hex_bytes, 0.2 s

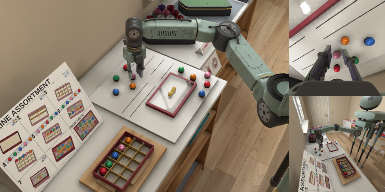R -40 1117 1127, 0 100 0, -89 0 -47, 33. Base. Camera 1183, 0 75 66, 100 0 0

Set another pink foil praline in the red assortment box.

75380B8597FE7FD88BAF6800800800
